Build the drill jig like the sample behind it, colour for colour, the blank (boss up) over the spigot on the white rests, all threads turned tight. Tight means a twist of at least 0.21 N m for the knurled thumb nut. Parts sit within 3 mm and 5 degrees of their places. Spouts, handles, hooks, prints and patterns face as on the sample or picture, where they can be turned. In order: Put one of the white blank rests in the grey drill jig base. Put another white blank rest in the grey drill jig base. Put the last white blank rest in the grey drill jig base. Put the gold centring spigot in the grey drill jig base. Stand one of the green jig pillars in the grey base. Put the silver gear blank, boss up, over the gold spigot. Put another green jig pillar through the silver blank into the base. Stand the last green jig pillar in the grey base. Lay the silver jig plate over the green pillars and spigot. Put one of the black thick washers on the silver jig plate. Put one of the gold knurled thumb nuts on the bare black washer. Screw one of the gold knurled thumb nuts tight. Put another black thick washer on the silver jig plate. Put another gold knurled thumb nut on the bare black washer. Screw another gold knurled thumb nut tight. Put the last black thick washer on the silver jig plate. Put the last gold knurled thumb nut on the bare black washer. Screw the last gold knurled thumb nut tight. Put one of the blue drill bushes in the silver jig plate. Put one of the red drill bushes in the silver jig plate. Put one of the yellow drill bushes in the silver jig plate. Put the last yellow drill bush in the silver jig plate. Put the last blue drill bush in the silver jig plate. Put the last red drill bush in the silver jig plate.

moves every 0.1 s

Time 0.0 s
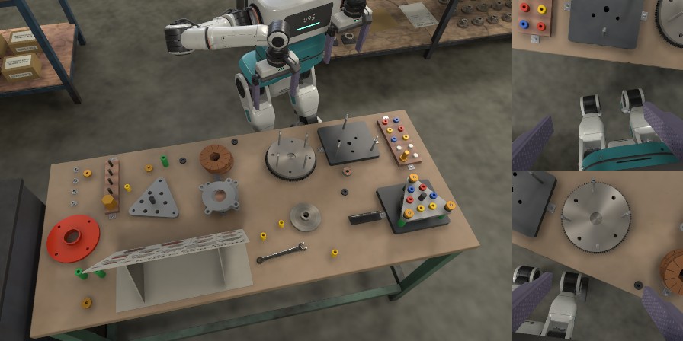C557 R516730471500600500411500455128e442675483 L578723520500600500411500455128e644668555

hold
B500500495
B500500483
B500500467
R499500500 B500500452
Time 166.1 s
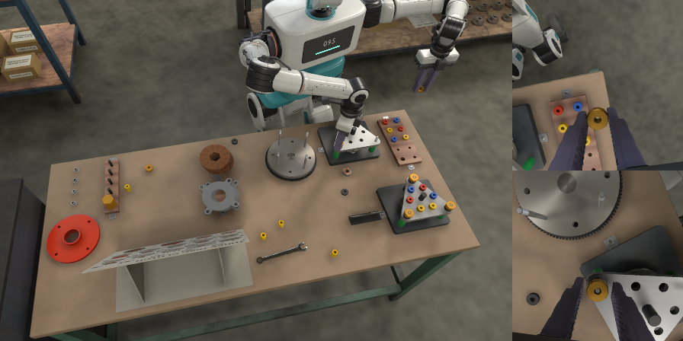C557 R575763450500600500533500594040e504674440 L653746501500600500599500514029e683699567

R500500500500448500500
R500500500500448500500
R500501500500448500500
R500500499500448500500e497509496
R500500500500448500500
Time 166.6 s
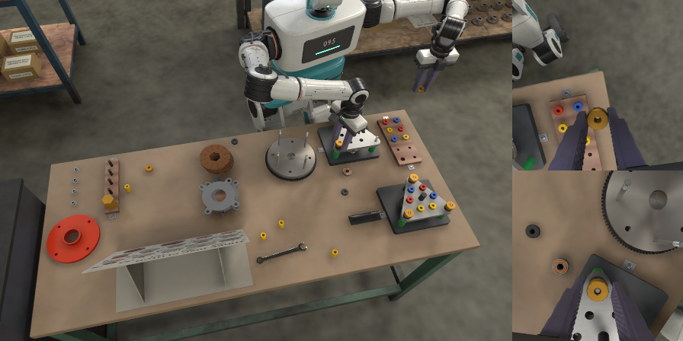C557 R575763449500600500440500580040e503679438 L653746501500600500599500514029e683699567

R500500500500449500500
R500501501501449500500e498508497
R500500500501448500500
R500500500500448500500
R500500500500448500500
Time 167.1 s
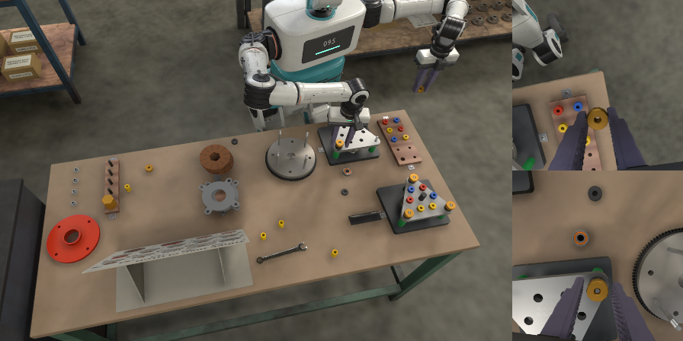C557 R575763449500600500400500495040e502684436 L653746501500600500599500514029e683699567

R500500500500448500500e499506498
R500500500500448500500
R500500501500448500500
R500500500500448500500e499507498
R500500499500451500500
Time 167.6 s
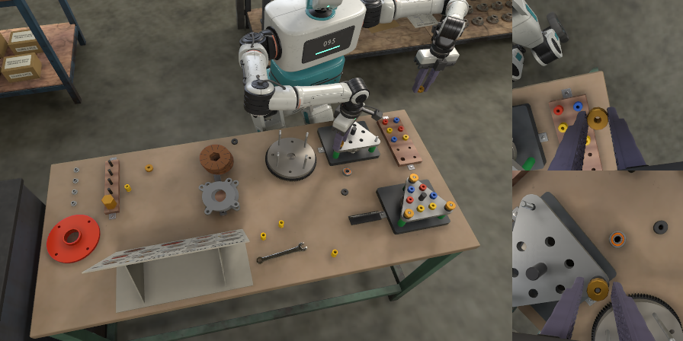C557 R575763450500600500449500414040e502688435 L653746501500600500599500514029e683699567

R500500500500470500500
R500500500500490500500
hold
R500500500500500500460
hold
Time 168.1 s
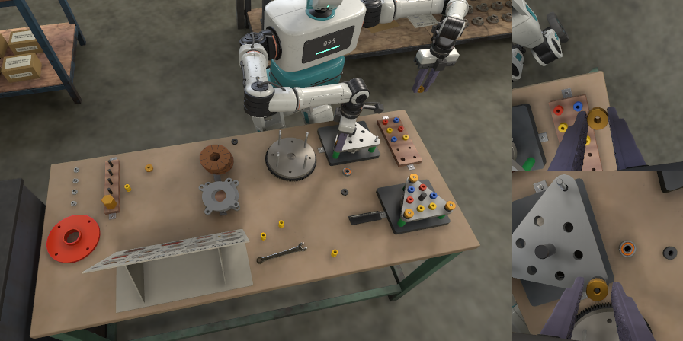C557 R575763449500600500474500403040e502689434 L653746501500600500599500514029e683699567

hold
hold
R500500500500504500500
R500500500500522500500e500495501
R500500500500541500500
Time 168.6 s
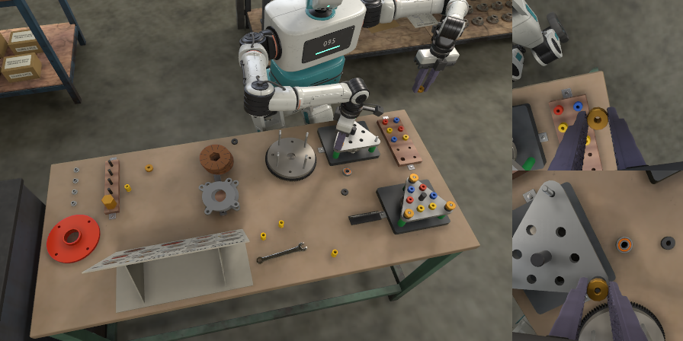C557 R575763450500600500453500412029e502689434 L653746501500600500599500514029e683699567

R500500500500550500500
R500500500500552500500e500490503
R500500500500552500500
R500500500500552500500
R500500500500552500500
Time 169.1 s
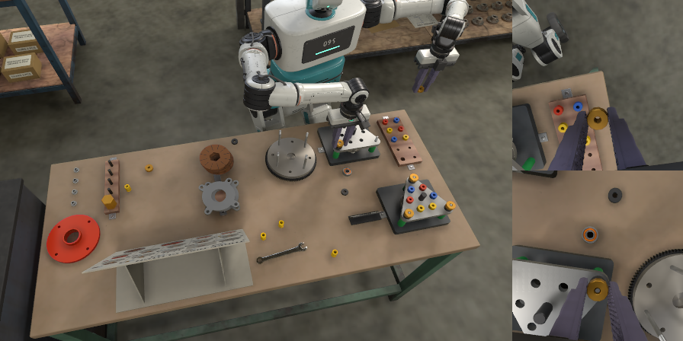C557 R575763450501600500401501489029e502684436 L653746501500600500599500514029e683699567

R500500500500552500500
R500500500500552500500e502491503
R500500500500552501500
R500500500500552501500e503489504
R500500500500552500500
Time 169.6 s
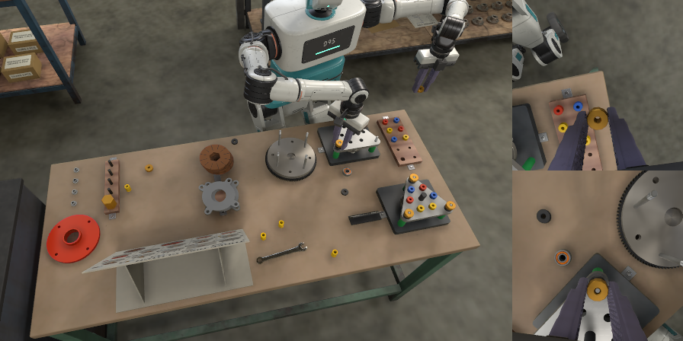C557 R575763450500600500436500577029e503680437 L653746501500600500599500514029e683699567

R500500500500552500500
R500500500500552500500e503489505
R500500500500552500500
R500500500500552500500
R500500500500552500500
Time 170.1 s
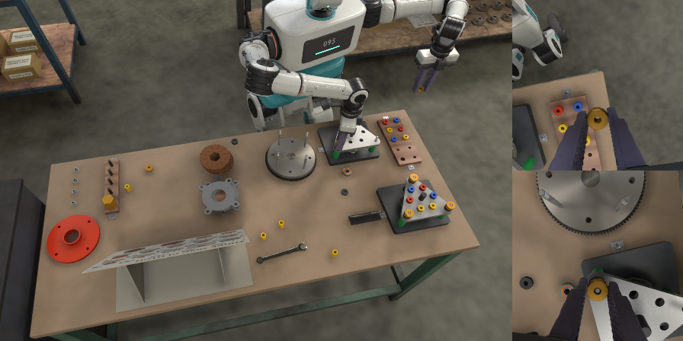C557 R575764450500600500528500596029e504674440 L653746501500600500599500514029e683699567

R500500500500552500500e504487507
R500500500500553500500
R500500500500553500500
R500500500500552500500
R500500500500552500500e506485509
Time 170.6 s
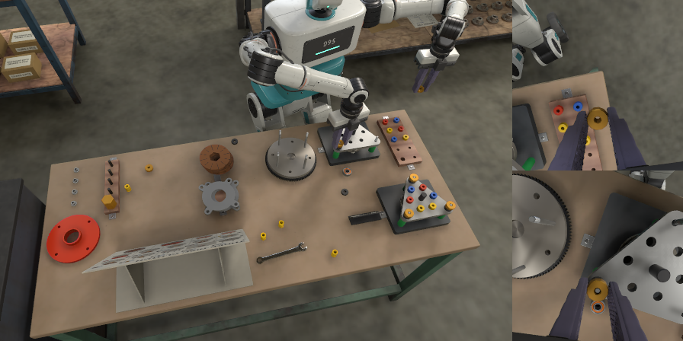C557 R575764450500600500596500529029e506668443 L653746501500600500599500514029e683700567

R500500500500552500500
R500499500500552500500
R500499500500552500500
R500499500500548500500
R500499500500530500500
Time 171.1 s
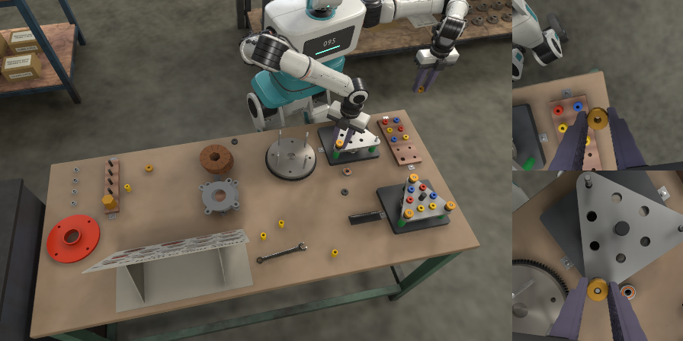C557 R575764450500600500581500442029e509661449 L653746501500600500599500514029e683699567

hold
hold
R500499500500500500500
R500499500500500500511
hold
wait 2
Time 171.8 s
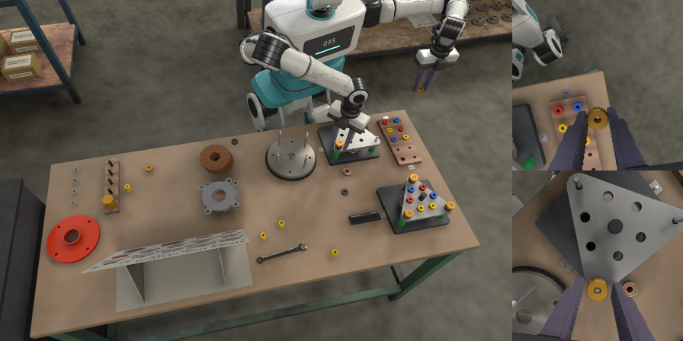C557 R575763450500600500579500439040e509660449 L653746501500600500599500514029e683699567

R499500500500496500500
R499500500500478500500
R500501500500459500500e496510492
R500501500500450500500
R500500500500448500500
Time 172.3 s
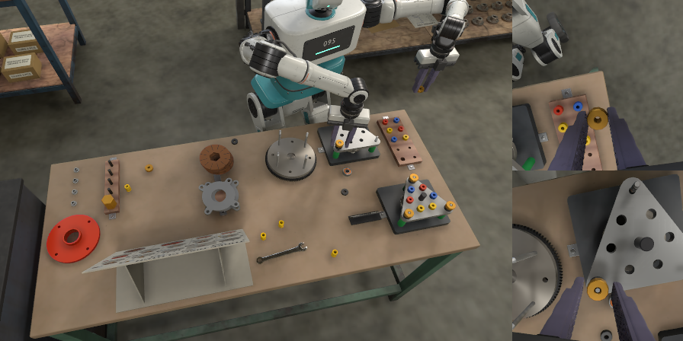C557 R575763450500600500600500496040e507663446 L653746501500600500599500514029e683699567

R500500500500448500500
R500500499500448500500
R500500500500448500500
R500500500500448500500e497511494
R500500500500448500500
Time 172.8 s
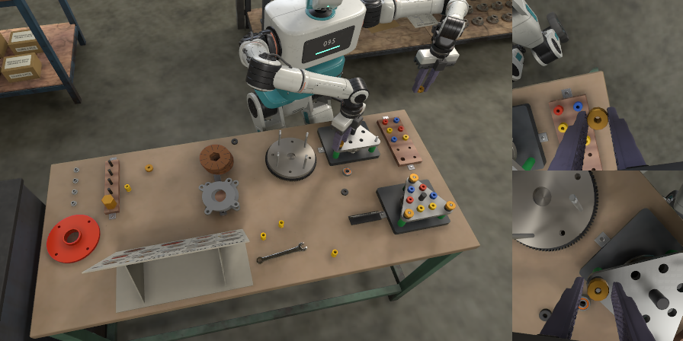C557 R575763449500600499559500581040e505671441 L653746501500600500599500514029e683699567

R500500500500449500500
R500501500500449500500
R500501500501448500500e498509496
R500500500501448500500
R500499500500448500500
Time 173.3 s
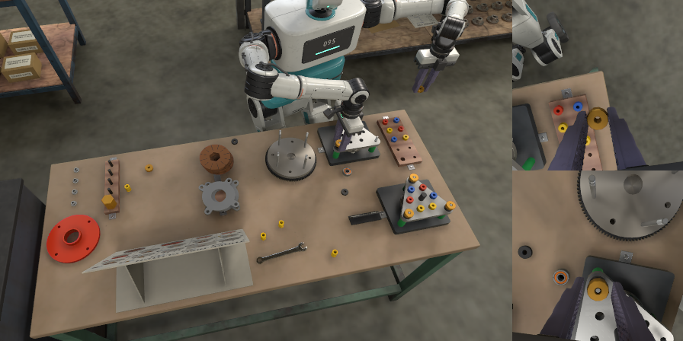C557 R575763449500600500466500594040e503677438 L653746501500600500599500514029e683700567

R500500500500448500500
R500500500500448500500
R500500500500448500500e498507497
R500500501500448500500
R500500500500448500500
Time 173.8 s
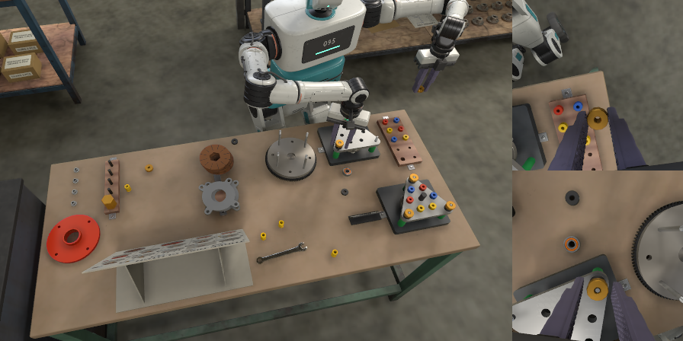C557 R575763450500600500403500524040e502682436 L653746501500600500599500514029e683699567

R500501500500448500500e499509497
R500501500500448500500
R500500500500448500500e499506498
R500500500500448500500
R500500500500448500500
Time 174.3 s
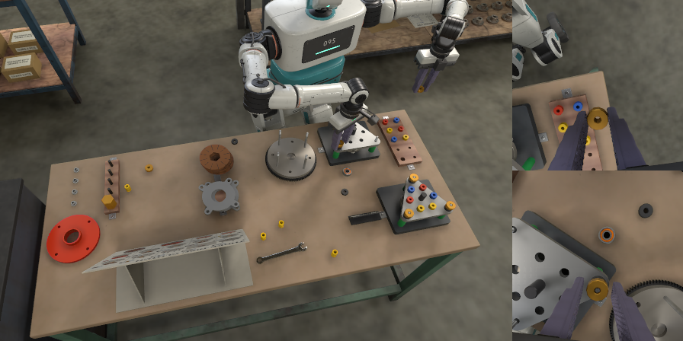C557 R575764450500600500426500432040e502687435 L653746501500600500599500514029e683699567

R500500500500448500500
R500500500500452500500e500504499
R500500500500470500500
R500500500500489500500
hold
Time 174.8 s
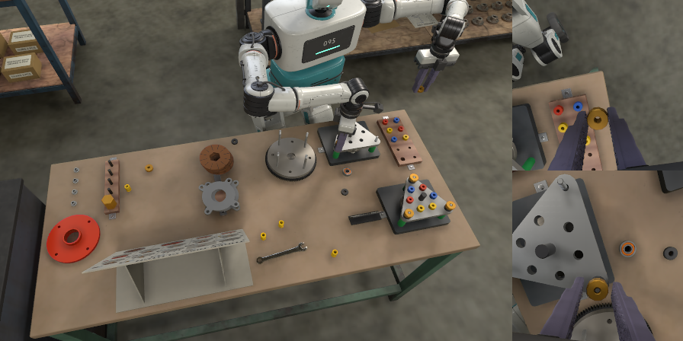C557 R575763450500600500475500403040e501689434 L653746501500600500599500514029e683699567

R500500500500500500460
hold
hold
hold
hold
hold
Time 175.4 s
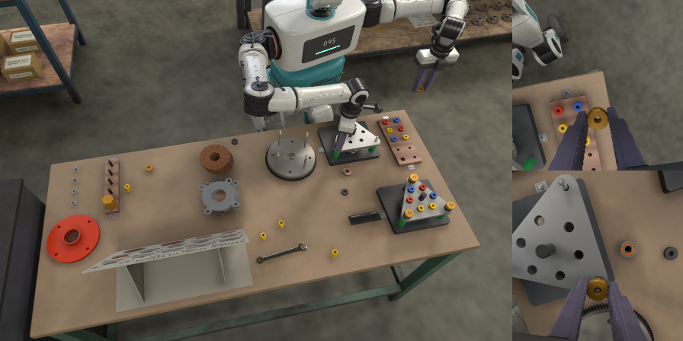C557 R575764450500600500474500403029e501689434 L653746501500600500599500514029e683699567

R500500500500504500500
R500500500500522500500
R500500500500542501500
R500500500500550501500e501492502
R500500500500552500500
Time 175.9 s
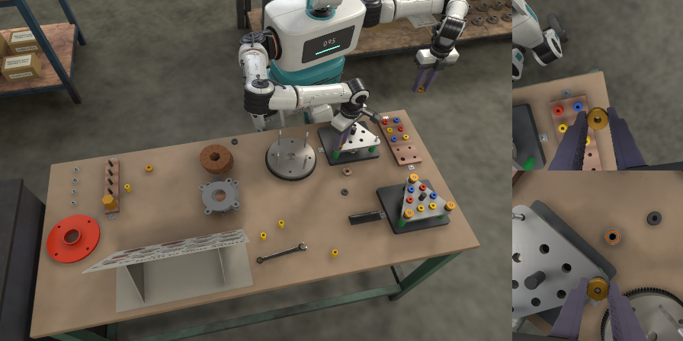C557 R575764450500600500423500436029e502687435 L653746501500600500599500514029e683699567

R500500500500552500500
R500500500500552500500e501491503
R500500500500552500500
R500500500500552501500
R500500500500552501500
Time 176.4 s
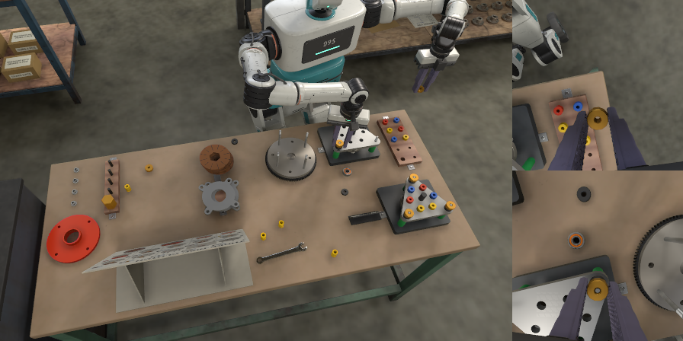C557 R575764450501600500404500528029e502683436 L653746501500600500599500514029e683700567

R500499500500552501500e502488504
R500499500500552501500
R500499500500552501500
R500499500500552501500
R500499500500552500500
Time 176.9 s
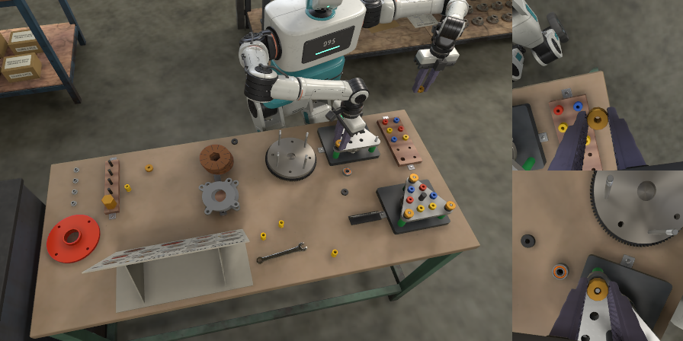C557 R575764450500600500470500595029e503678438 L653746501500600500599500514029e683699567

R500499500500552500500e502488505
R500499500500552500500
R500499500500552500500
R500499500500552500500e504487507
R500499500500552501500
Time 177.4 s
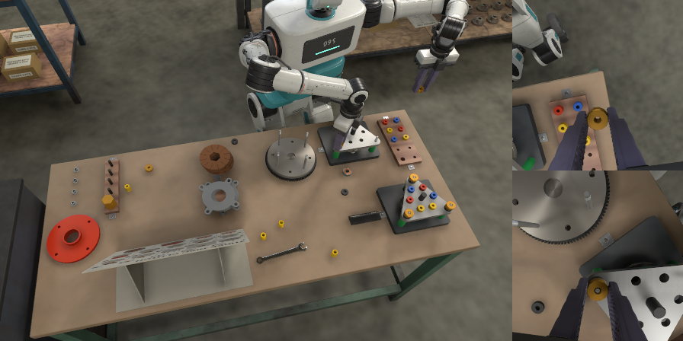C557 R575764450500600500563500578029e504672441 L653746501500600500599500514029e683699567

R500499500500553501500
R500499500500552500500
R500499500499552500500
R500499500500552500500e506484510
R500499500500552500500
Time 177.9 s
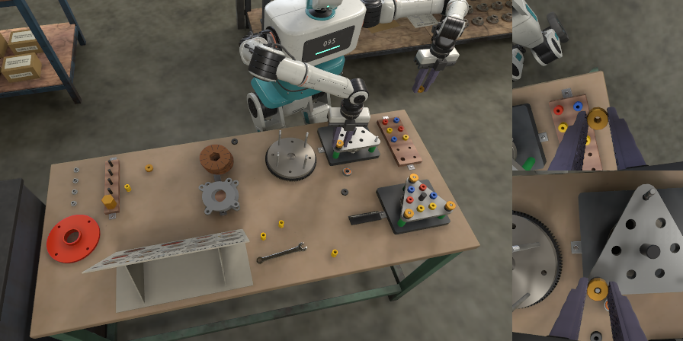C557 R575764450500600500600500491029e507665445 L653746501500600500599500514029e683699567

R500499500500552501500
R500499500500548501500
R500499500500530501500
R500499500500511501500
hold
